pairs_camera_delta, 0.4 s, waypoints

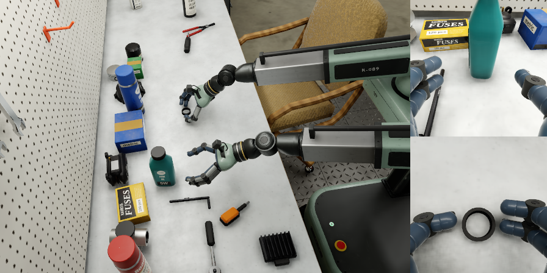R -85 -98 1297, -67 47 57, -19 -85 49, 44, tips 0 -31 129, 12 30 130, -12 30 130. L -42 94 1037, -90 30 31, -4 -77 63, 83, tips 0 51 145, 12 -49 147, -12 -49 147. Camera 945, -5 -63 -77

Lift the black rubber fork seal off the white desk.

R: position x=+0 y=+1 z=+2 rotation rx=+0.2 ry=-0.1 rz=+0.0 grip=-11 thumb thumb_x=+0 thumb_y=+6 thumb_z=+0 index index_x=+0 index_y=-5 index_z=+0 middle middle_x=+0 middle_y=-5 middle_z=+0 | L: position x=+0 y=+0 z=-1 rotation rx=+0.1 ry=+0.7 rz=-0.4 grip=-1 thumb thumb_x=+0 thumb_y=+1 thumb_z=+1 index index_x=+0 index_y=+0 index_z=+0 middle middle_x=+0 middle_y=+0 middle_z=+0
